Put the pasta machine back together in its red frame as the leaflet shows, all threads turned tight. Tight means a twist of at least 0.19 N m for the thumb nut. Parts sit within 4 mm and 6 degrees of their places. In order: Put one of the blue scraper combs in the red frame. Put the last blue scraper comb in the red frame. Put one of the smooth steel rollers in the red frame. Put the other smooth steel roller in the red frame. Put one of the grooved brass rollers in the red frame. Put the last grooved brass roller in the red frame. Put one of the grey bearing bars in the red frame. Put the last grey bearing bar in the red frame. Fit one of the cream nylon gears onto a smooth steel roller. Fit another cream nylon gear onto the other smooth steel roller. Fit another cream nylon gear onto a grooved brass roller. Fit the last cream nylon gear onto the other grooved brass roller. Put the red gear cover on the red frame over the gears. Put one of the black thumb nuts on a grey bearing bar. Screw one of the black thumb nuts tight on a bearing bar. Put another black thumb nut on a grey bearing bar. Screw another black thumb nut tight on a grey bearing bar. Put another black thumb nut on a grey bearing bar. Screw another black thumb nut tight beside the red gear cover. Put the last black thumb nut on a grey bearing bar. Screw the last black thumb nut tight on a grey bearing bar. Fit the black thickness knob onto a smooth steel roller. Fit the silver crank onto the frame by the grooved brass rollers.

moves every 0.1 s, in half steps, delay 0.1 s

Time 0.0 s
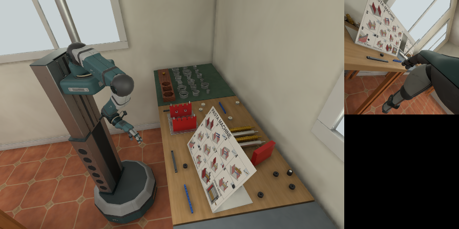C539 R432693439538588471563453438096t515488623i521606624m504606625e439597427

hold
R514492498503496501500
R538480497504492505500
R563466496508486508500
R582456494508484510500
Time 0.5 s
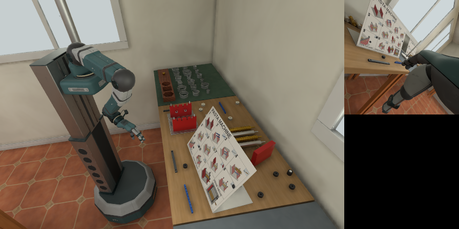C539 R437691438537589475567456440096t515488623i521606624m504606625e441592428

R591450495508484510500
R595448495509484511500
R598446496509486511500
R598446496510486513500
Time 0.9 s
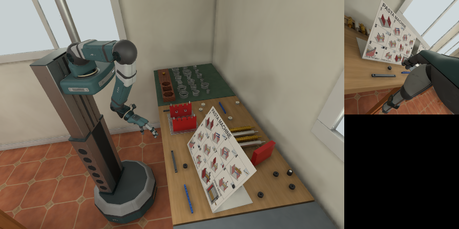C539 R456680437532593484576465446096t515488623i521606624m504606625e447565437

R597446499510488513500
R598446503509488511500
R598448512509488511500
R595450521507486512500
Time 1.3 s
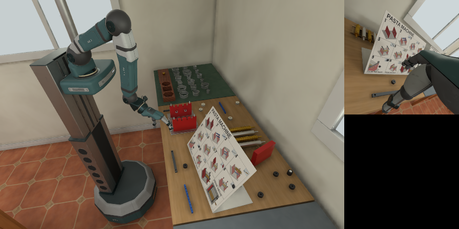C539 R477669438525597493584475451096t515488623i521606624m504606625e444540448

R592452529507484512500
R594452533507486512500
R592454535507486512500
R593452537505486513500
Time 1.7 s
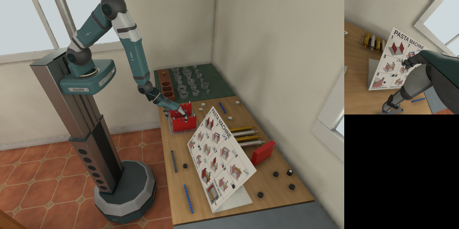C539 R496659444516599500590485459096t515488623i521606624m504606625e441528458

R593452537505488513500
R594452535505490513500
R585458534505490511500
R575464530504492509500
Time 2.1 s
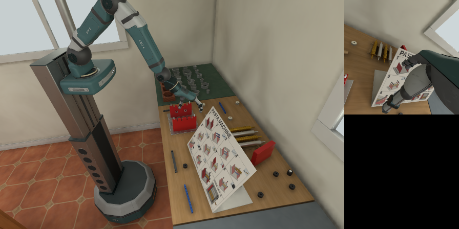C539 R515650451506600505594496467096t515488623i521606624m504606625e439523465

R550474521502494506500
R522488511
R503498503500500500500
hold
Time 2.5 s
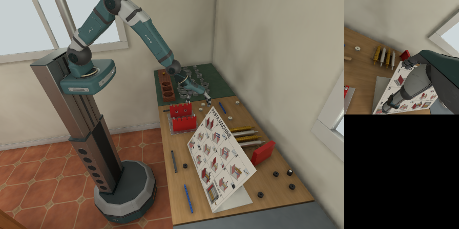C539 R524645455502600506595500470096t515488623i521606624m504606625e441524468

hold
Rm500498500
Ri498500500m500481499
Ri496500500m500456485
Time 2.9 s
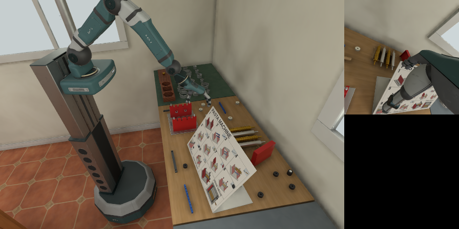C539 R524645455502600506595500470096t515488623i521606624m504605625e441524468

Ri495500500m501444462
Rm502458456
Ri498500500m502481468
Rm501496487
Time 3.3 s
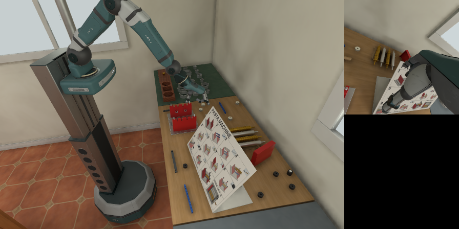C539 R524645455502600506595500470071t515488623i516604624m506544582e441524468

Rm500499494
Rm500500495
B503500505
B509500517
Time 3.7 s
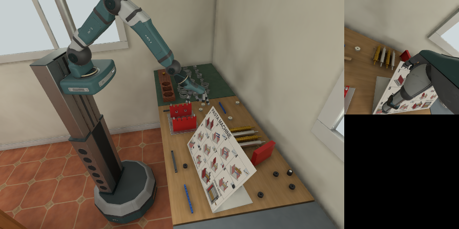C539 R524645455502600506595500470072t515488623i516606624m506543575e441524468

B518501533
R505502502 B526501549
R506502504 B533502560
B537502568
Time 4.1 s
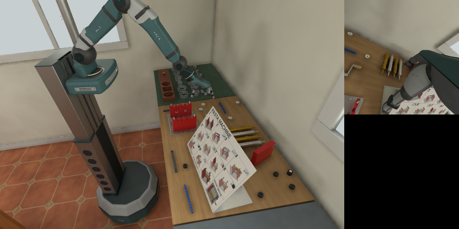C539 R534645472502600507598500481072t515488623i516606624m506544574e449524475

B539502571
R498500500500500500500 B538502569
B534502564
B528502554
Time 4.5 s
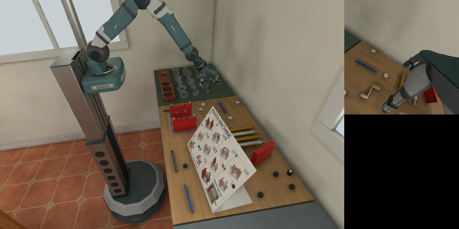C539 R550646506500600507600500501072t515488623i516606624m506544574e465524491

B521501539
R498498498 B513501521
R500498496
R498498496
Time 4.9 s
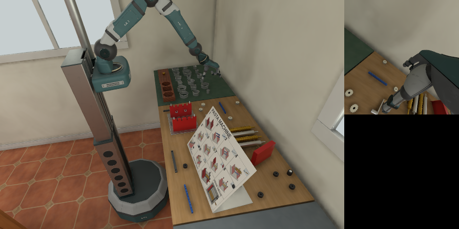C539 R554646524499600507599500511072t515488623i516606624m506544574e473524503

hold
hold
hold
hold
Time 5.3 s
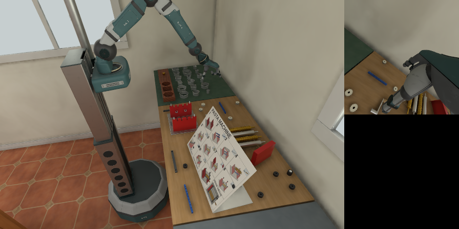C539 R554645524500600507599500511072t515488623i516606624m506544574e473524503

hold
hold
hold
hold
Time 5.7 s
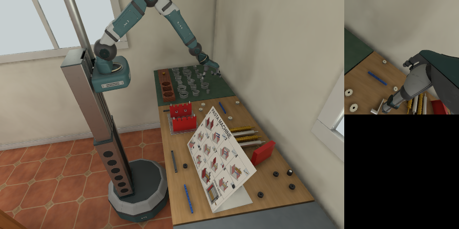C539 R554645524500600507599500511072t515488623i516606624m506544574e473524503

R500502500
R500508500e500508500
R500520500e500520500
R500530500e498532500
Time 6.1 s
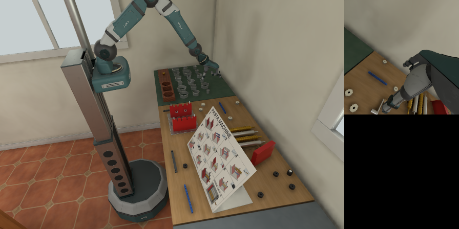C539 R554647524500600507599500511072t515488623i516606624m506544574e473525503

R500540500e498540500
R500548500e502546500
R500554500e506550500
R500552500e504548500
